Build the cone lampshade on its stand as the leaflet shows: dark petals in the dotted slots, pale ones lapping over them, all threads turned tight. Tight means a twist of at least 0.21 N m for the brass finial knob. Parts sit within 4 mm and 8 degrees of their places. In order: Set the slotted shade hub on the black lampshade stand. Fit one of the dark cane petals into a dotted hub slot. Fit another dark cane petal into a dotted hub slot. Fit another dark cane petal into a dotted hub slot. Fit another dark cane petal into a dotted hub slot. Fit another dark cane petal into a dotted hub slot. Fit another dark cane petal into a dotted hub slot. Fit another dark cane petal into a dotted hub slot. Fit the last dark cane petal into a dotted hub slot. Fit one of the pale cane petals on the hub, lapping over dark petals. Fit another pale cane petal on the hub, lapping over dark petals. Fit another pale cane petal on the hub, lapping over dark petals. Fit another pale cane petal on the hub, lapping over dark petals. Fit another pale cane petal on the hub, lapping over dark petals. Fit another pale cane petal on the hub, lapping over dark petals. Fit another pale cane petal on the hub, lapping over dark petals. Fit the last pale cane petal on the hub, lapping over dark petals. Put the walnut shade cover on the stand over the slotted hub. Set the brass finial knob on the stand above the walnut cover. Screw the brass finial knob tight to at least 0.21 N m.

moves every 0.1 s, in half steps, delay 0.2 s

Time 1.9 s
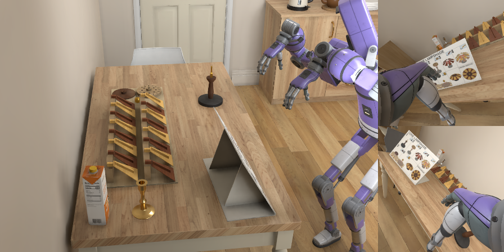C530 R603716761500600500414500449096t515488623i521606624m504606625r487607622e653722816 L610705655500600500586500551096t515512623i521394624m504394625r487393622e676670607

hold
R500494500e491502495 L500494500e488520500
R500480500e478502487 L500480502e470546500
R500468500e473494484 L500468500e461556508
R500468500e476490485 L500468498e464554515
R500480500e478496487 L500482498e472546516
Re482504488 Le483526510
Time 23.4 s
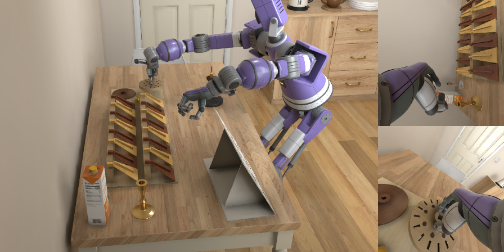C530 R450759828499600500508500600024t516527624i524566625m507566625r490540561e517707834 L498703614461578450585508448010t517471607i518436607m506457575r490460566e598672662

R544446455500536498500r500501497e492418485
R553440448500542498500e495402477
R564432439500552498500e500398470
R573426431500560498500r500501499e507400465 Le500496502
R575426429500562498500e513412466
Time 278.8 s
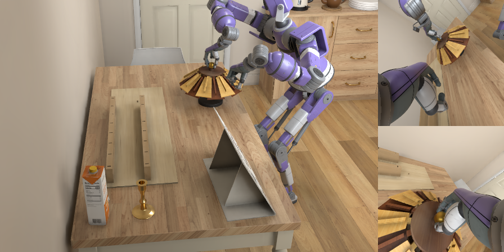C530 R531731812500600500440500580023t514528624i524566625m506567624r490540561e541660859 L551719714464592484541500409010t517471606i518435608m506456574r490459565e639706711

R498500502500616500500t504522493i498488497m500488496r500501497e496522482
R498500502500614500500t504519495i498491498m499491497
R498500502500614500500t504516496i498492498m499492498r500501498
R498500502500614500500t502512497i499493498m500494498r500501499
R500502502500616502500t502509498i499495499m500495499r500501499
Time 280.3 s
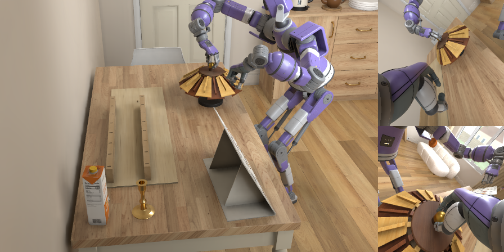C530 R532731813500600501548501413024t515528624i524566625m506567625r490543555e541667901 L552719714464592484541500409010t517471606i518435608m506456574r490459565e639706711

R500500500498532500500t500498500i500502500m500502500
R500500500t500498500i500502500m500502500
Rt500498500i500503500m500503500
Rt500497500i500503500
Ri499503500m500502500r500499504
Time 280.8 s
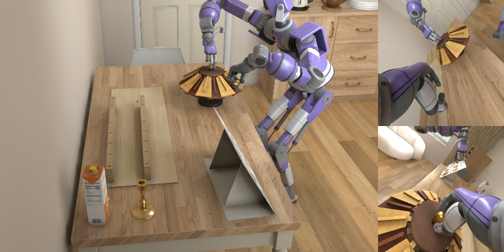C530 R532731813500600500511500401030t515525624i524569625m506570625r490543555e544666906 L551719714464592484541500409010t517471606i518435608m506456574r490459565e639706711

R500500500500488500500t500498500r500497506
R500500500500460500500t500498500r500497507
R498502500502432500500r500499506
R498502500502410500500
R500500500500400500500r500501502
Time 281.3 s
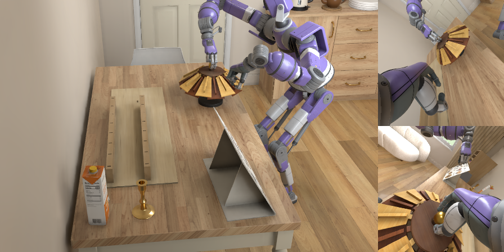C530 R532731813500600500531500405036t515521624i523572625m506572625r490540562e540671903 L552718714464592484541500409010t517471606i518435608m506456574r490459565e639706711

R500500500498394500500r500500501
R498500498500396500500r500500501
R498500498502398500500e484508399
R498500498502396500500
R500502498500394502500
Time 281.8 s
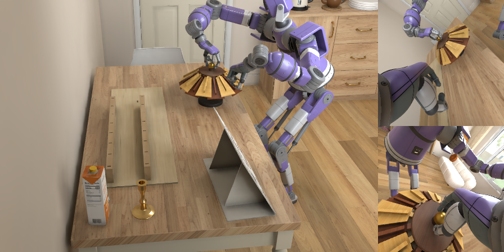C530 R531731813500600500592500460036t515521624i523572625m506572625r490540566e534677886 L551719714464592484541500409010t517471606i518435608m506456574r490459565e639706711

R500502498500396502500e507490418
R498500498502396502500e518464423
R497500496503398504500e527444430
R499500496501398504500e532434443
R500498500500394502500
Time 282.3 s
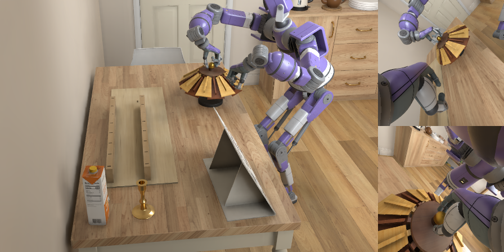C530 R531731812501600500579500561036t515521624i523572625m506572625r490540566e536672860 L551719714464592484541500409010t517471606i518435608m506456574r490459565e639706711

R500498500500396500500e516468484
R500500498500404500500t500504500i500495500m500495500
R500500498500420500500
R502500500500446500500t500504500i500495500m500495500
R500500500500484500500t500504500i500497500m501500500
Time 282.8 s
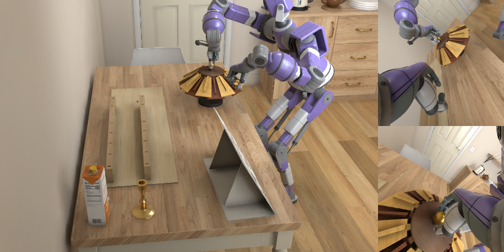C530 R531731812500600500497500600032t515523624i523570625m506570625r490540566e540663856 L551719714464592484541500409010t517471606i518435608m506456574r490459565e639706711

R498500498500524500500t500501499m500498499
R498500500500570500500t501512497i499493498m500493497r500500498
R498502502500600500500t503522493i499488496m499487495r500500497e495516493
R500502502500612500500t503527491i498486495m499485494r500500497
R502500500500612500500t504525491i498488496r500500497
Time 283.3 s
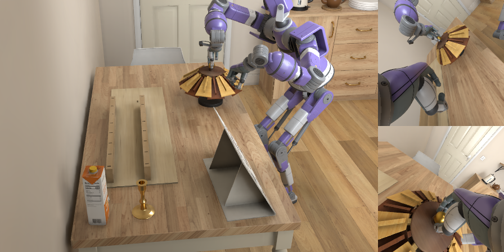C530 R531731812500600500505500600026t514527623i524567625m506568625r490540565e540665855 L552719714464592484541500409010t517471606i518435608m506456574r490459565e639706711

R502500500500610500500m500485494r500500497
R502500500500608500500t503522493i498489497m500486495r500500497e489504548
R502500502500610500500t502518495i499490498m500488496r500501497
R502500502500610500500t501512497i499493498m499491497r500501497
R500500500500612500500t500510498i499495499m499493498r500501497
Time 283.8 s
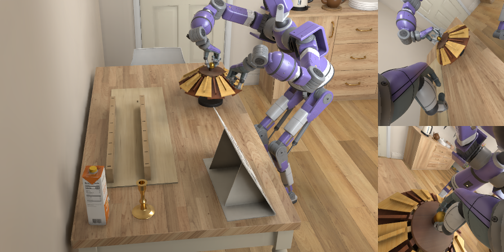C530 R531731812500600500589500545023t515529623i524566625m507567625r490540560e537668862 L551719714464592484541500409010t517471606i518435608m506456574r490459565e639706711

R500500500500608500500t500508498i499497499m499495499r500501498e503498596
R500500500498612500500i499496499m500494498e509506610
R500502500498610500500t501509498m500493498r500501499e515512607
R500502500500610500500t501508498m500494498e520514600
R500500500500600500500t501506499i499497499m500496499e521514582
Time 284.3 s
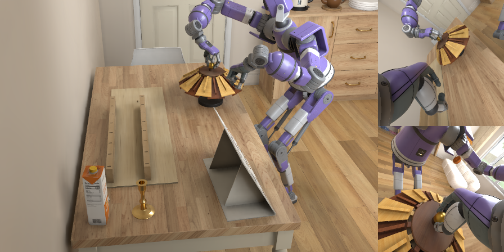C530 R532731813500600501579501438024t515527624i524566625m506568625r490542556e538668893 L552719714464592484541500409010t517471606i518435608m506456574r490459565e639706711

R500500498498586502500t501501500i500499500m500499500e520506558
R500500498498564502500t501499500i500501500m500501500r500499501
R500500498498534500500t501499500i500502500e510492517
Rt501499500i500503500m500502500
Rt501498500i500503500m500502500
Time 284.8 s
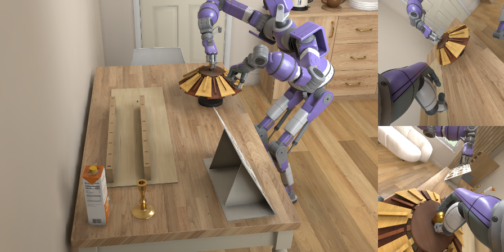C530 R532731812499600500514500401027t514525624i524567625m507569626r490542556e543668906 L552718714464592484541500409010t517471606i518435608m506456574r490459565e639706711

Rt501497500i500503500m500503500
R500500500t500497500i500503500
R500500500502490500500r500499504
R498502502502462500500i500502500r500499505
R496502503502430500500r500499506
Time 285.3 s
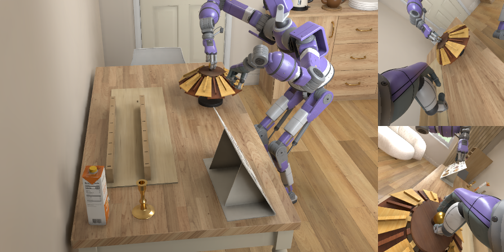C530 R532731812500600500513500401035t515522624i524571625m507572626r490542557e543669906 L552719714464592484541500409010t517471606i518435608m506456574r490459565e639706711

R496502503500406498500t500499500r500499505
R498500500500394498500t500504500i500496500m499495499r500500504
R500500498500408498500t500505500i500490500m499494499
R500500498500430500500i500495500m500498500
R500500500500464500500t500503500i500498500m500501500
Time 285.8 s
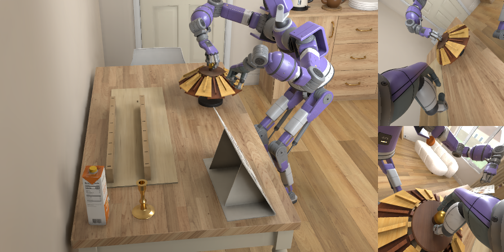C530 R531731813500600500577500436032t515523624i524570625m506570625r490540565e535678891 L551719714464592484541500409010t517471606i518435608m506456574r490459565e639706711

R500500502500494500500t500501500i499497500m500499500
R500500502500514502500t501516496i498489497m500491497r500500499
R500500500502532502500t503530489i498483494m500484494r500500497
R498500500502562500500t504536484i497480492m499482492e515484552
R498500500500586500500i497481493r500500497
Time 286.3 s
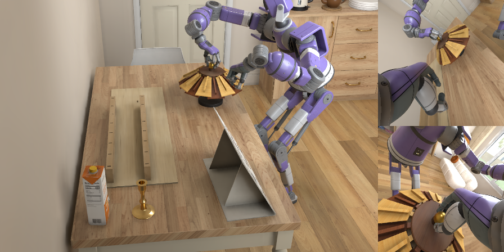C530 R532731813500600500588500452025t515527624i524566626m506568625r490541565e534678889 L551719714464592484541500409010t517471606i518435608m506456574r490459565e639706711

R498500500498594502500t507535485i497481493m499481492r500500497
R498498498498590502500t509534485m499480492
R495498497498572500500t511533486i497483494r500500497
R496498499498554500500t515531487i496486495m498480492e521466519
Rt516528489i496487495m500483493r500501497
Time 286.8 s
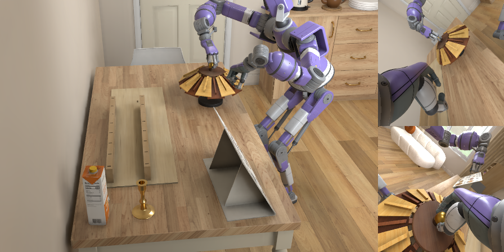C530 R532732813500600501529501404020t506530623i526562624m506568625r490541560e541671906 L552719714464592484541500409010t517471606i518435608m506456574r490459565e639706711

R496498499500510502500t517525491i496489496m500484494
Rt517524492m500485495
R496498499t517523492i496490497m499486495r500501499
Rt517522493
Rt517521493r500501499
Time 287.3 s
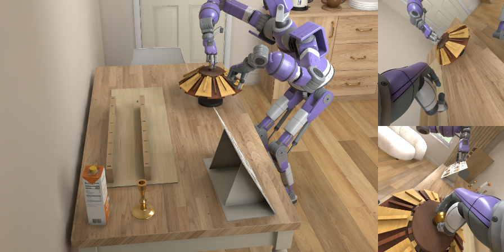C530 R532731813500600501513501401021t509529623i525563625m506568625r490542556e543669907 L552718714464592484541500409010t517471606i518435608m506456574r490459565e639706711

Rt511514496i498493498m500491497
Rt502504499i500498499m500498499
R494498499500504500500t498500500i500501500m500501500r500499501
Rt499499500i500502500m500501500
Rt499499500i499502500m500502500
Rt500498500i499502500m500503500
Rt501493500i499507500m500506500r500500502
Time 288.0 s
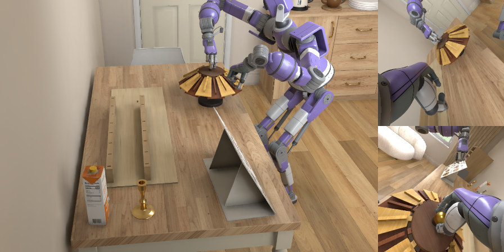C530 R532731813501600501512500401027t509526624i526566625m506570625r490542557e543668906 L552719714464592484541500409010t517471606i518435608m506456574r490459565e639706711

Rt503491500i499511499m500508500r500499505
Rt504493501i499509500m500504500r500499505
Rt504497501i499504500r500499506
hold
R502498500t502500500i499499500r500500503
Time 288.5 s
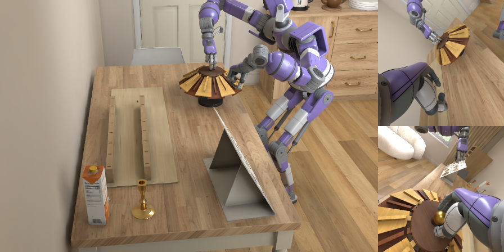C530 R532731813500600501511501401045t513517624i524577625m506577625r490541563e543668906 L551719714464592484541500409010t517471606i518435608m506456574r490459565e639706711

R502496500
R500492500r500500501
R502474500500496500500
R510430501500488500500m501499500
R523400503500474500500
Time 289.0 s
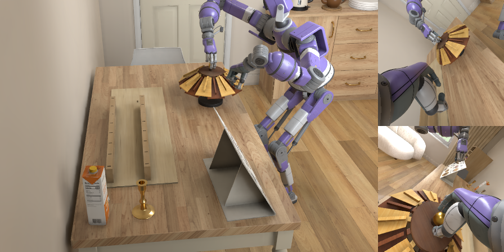C530 R532728813500600501513501401044t515517624i523576625m506577625r490540566e543668907 L551719714464592484541500409010t517471606i518435608m506456574r490459565e639706711

R541404504500454500500
R549426505500444500500e492502483
R539448503500454500500e489504481
R525462503500468498500
R512482502502484498500
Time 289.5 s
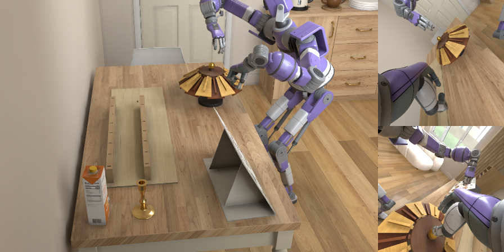C530 R541708814499600500545500411044t515517624i523576625m507576625r490540566e544665905 L552719714464592484541500409010t517471606i518435608m506456574r490459565e639706711

hold
hold
hold
hold
hold
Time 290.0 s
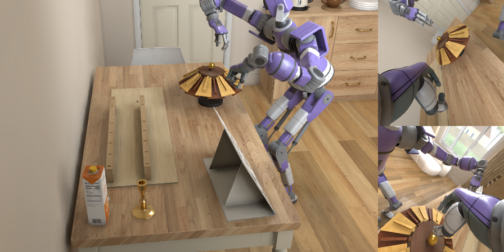C530 R543704814500600501554501416044t515517624i523576625m507576625r490540566e543665903 L551719714464592484541500409010t517471606i518435608m506456574r490459565e639706711

hold
hold
hold
hold
hold
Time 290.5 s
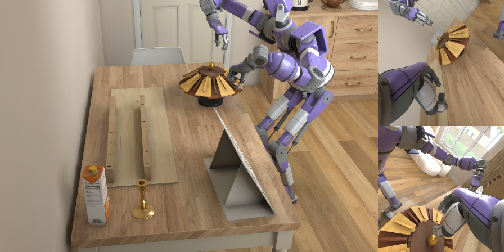C530 R543704814500600501554501416044t515517624i523576625m507576625r490540566e543665903 L551719714464592484541500409010t517471606i518435608m506456574r490459565e639706711

done
